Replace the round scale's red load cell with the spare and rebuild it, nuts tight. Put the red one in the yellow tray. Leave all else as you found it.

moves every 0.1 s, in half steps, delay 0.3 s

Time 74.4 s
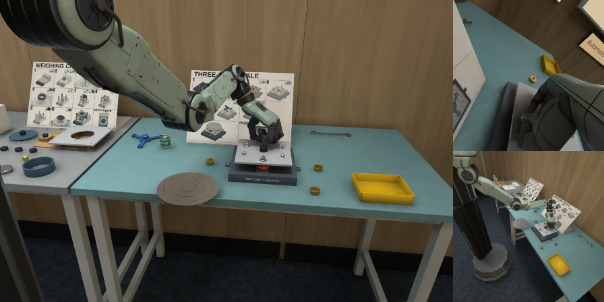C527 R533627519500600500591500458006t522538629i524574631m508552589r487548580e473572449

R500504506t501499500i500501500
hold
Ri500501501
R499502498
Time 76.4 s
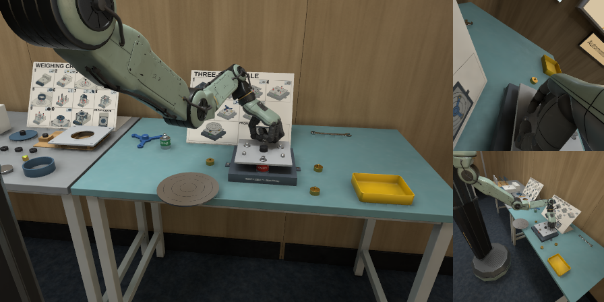C527 R535626521500600500591500458009t525535630i524573630m508552589r487548580e473570450

R494500528
R508498527t501499500
R519500521
R525500510t500499500i500496499
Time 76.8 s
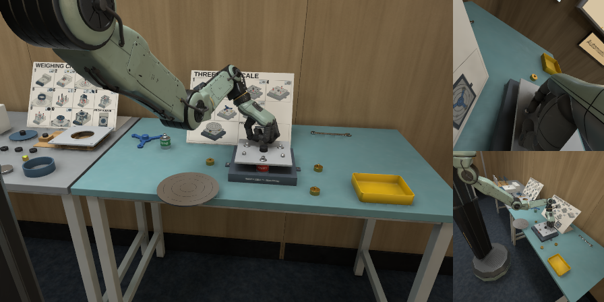C527 R531627522500600500591500457006t522539628i523576631m508552589r487548580e471571450

R525500492
R518498480i500499500
R504500471
R492500469t499502500
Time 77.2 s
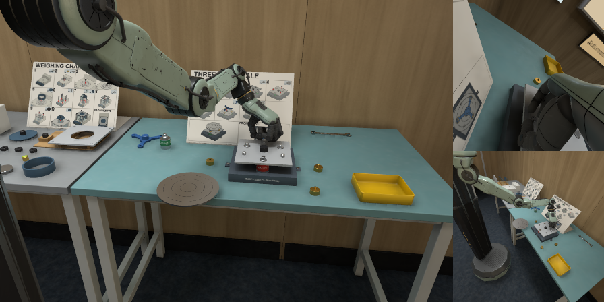C527 R535627525500600500591500458006t522538628i524574630m508552589r487548580e474564454

R484502474t497504499
R478504487t498505498
R477502507
R483500522t500501500
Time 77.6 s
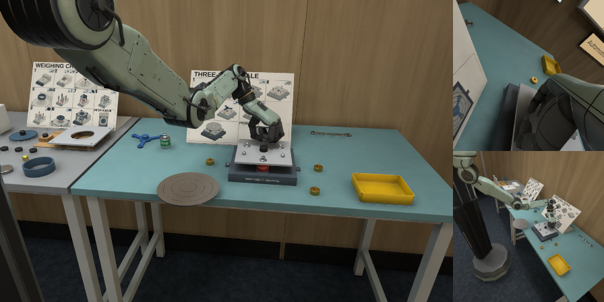C527 R535626521500600500591500458009t524535630i524574630m508552589r487548580e473570450

R494500528t500499500
R508500527t500499501
R519498523
R525500510
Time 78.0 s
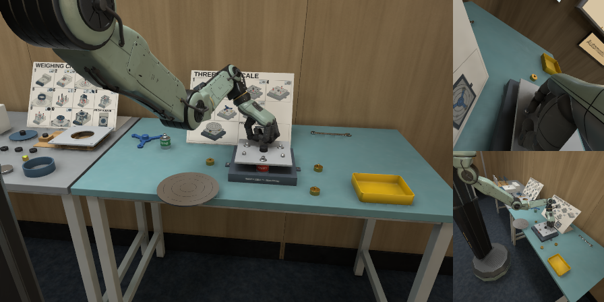C527 R531627521500600500591500458004t522540628i524574631m508552589r487548580e471571450

R523500493
R517498478
R506498470
R494500468
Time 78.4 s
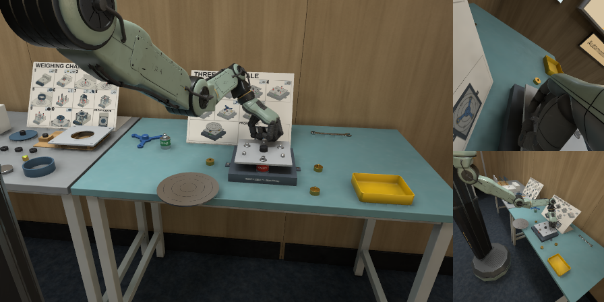C527 R535627525500600500591500458005t522539629i524574631m508552589r487548580e474564454

R484504474t497504498
R478504487t498505498
R479502506
R481500522t500501500
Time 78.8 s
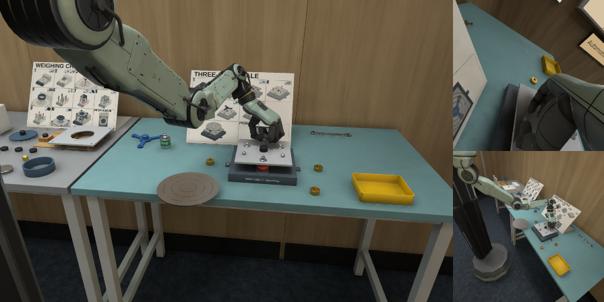C527 R534626520500600500591500458008t523536630i524574631m508552589r487548580e473570450

R492500529t500499500
R508500527
R521500522
R525500510
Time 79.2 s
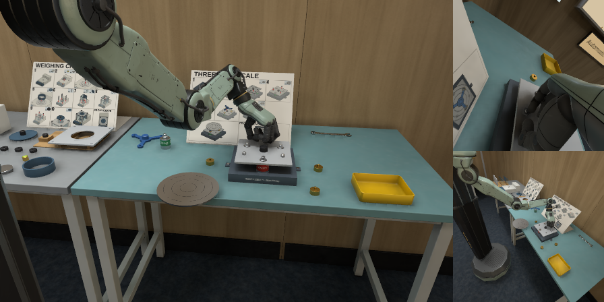C527 R531627522500600500590500457005t522540628i523576631m508552589r487548580e471571450

R521498494
R517498478
R506500470
R494500468
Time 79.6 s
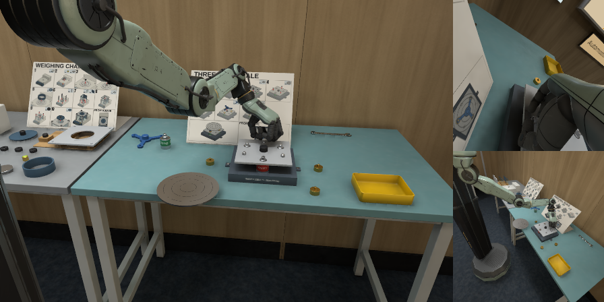C527 R535627525500600500591500458005t522539628i524574631m508552589r487548580e474564454

R484502474t497504499
R478504487
R479502506
R483500522
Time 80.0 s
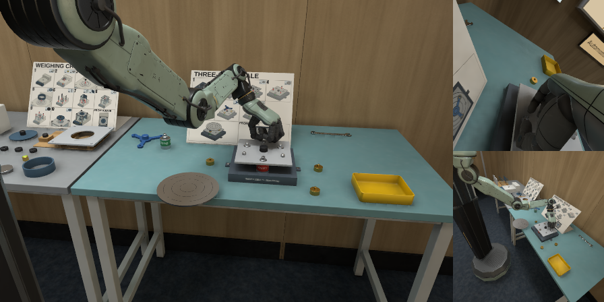C527 R535626521500600500591500458008t524536630i524574631m508552589r487548580e473570450

R494500528t501499500
R508500527
R519498521
R525500510
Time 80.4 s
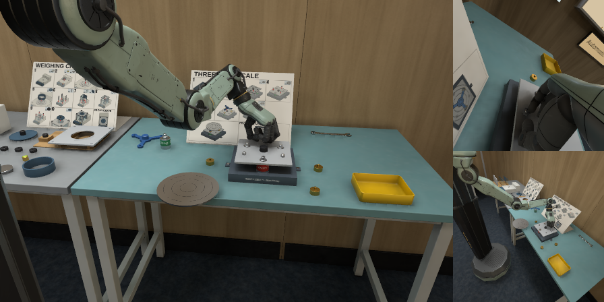C527 R531627522500600500591500457005t522539629i523576631m508552589r487548580e471571450

R523500493
R518498480
R506498470
R494500468
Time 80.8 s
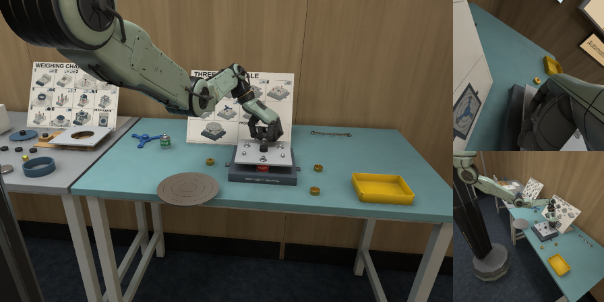C527 R535627525500600500591500458006t522538629i524574631m508552589r487548580e474564454

R482504475t496504499
R478504487t496505498
R479502506
R483500522t500501500
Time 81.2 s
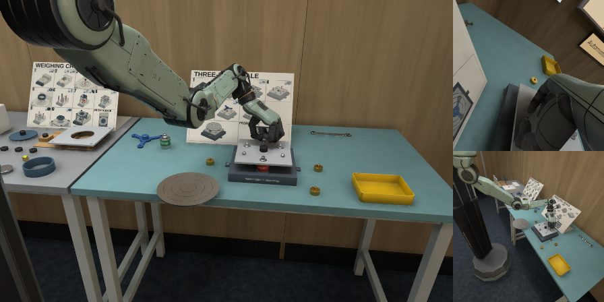C527 R534626520500600500591500458008t524536630i524574631m508552589r487548580e473570450

R494500528t501499500
R506498528
R519498521t501499500
R523500510
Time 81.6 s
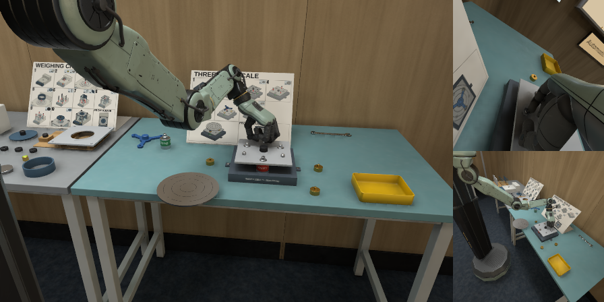C527 R531627522500600500591500457005t521540628i523576631m508552589r487548580e471571450

R510500492
R496498478
R495500481
R497500493
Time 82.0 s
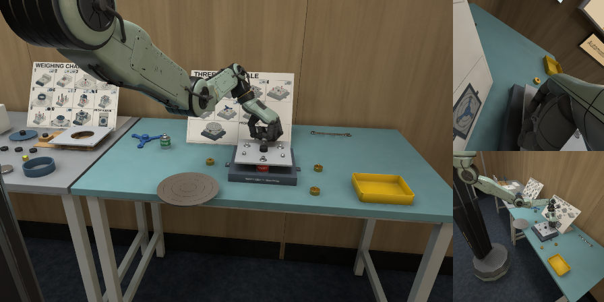C527 R534626525500600500591500458006t522538628i524574631m508552589r487548580e474564454

hold
hold
hold
hold
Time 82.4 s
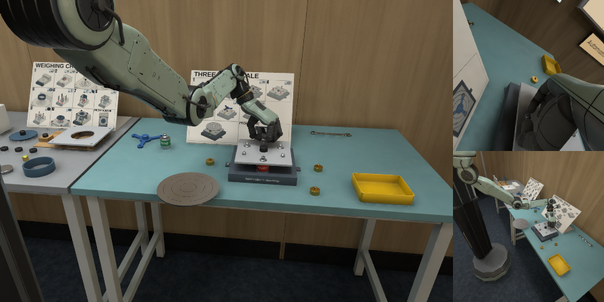C527 R533626522500600500591500458006t522538629i524574631m508552589r487548580e473569451

R502498499
hold
R502500499
hold
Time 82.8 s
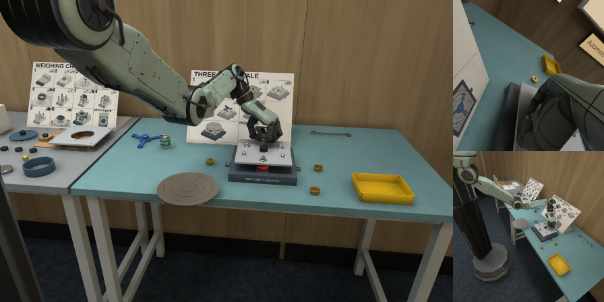C527 R533626522500600500591500458006t522538629i524574631m508552589r487548580e473569451

hold
hold
R493500488
R488498479
R484498493
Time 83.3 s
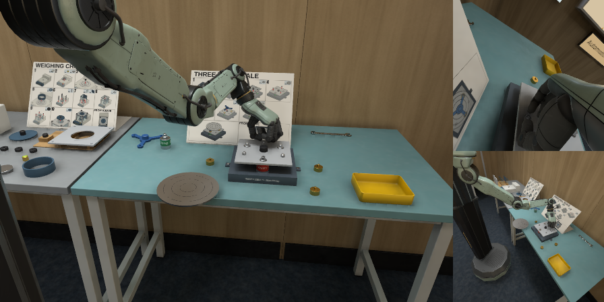C527 R534626522500600500591500458006t522538629i524574631m508552589r487548580e473569451

R485498517
R496500527
R509500529
R519502523
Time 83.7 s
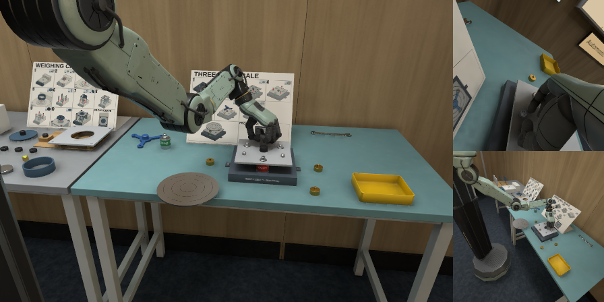C527 R532626520500600500591500458006t522538629i524574631m508552589r487548580e471572448

R525502510
R524500491
R517496478
R506500470
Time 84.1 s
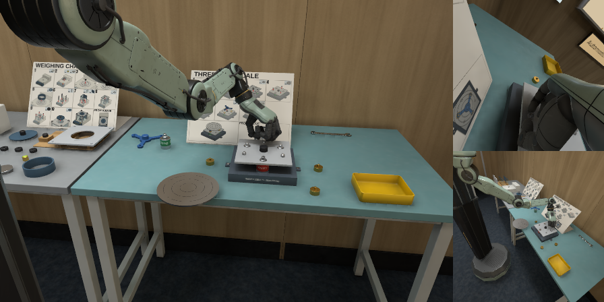C527 R533626525500600500591500458006t522538629i524575631m508552589r487548580e473565454

R494502468
R483504472t495505498
R480502486
R491502505t498504499
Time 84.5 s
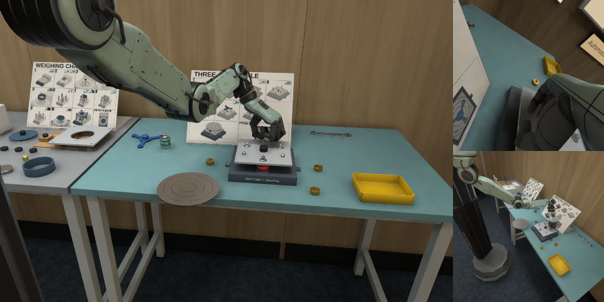C527 R536626523500600501591500458009t526535630i524574631m508552589r487548580e474568451

R504500522t500501500
R505500519t501499500
hold
Rt501499500
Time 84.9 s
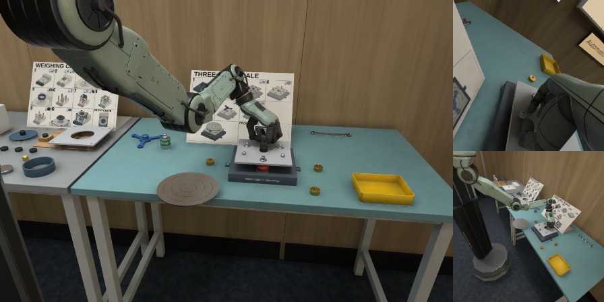C527 R533626520500600500591500458004t521539628i524574631m508552589r487548580e472572449

hold
R500500500500496500500
R501504502499476498500
R501506502498452494500
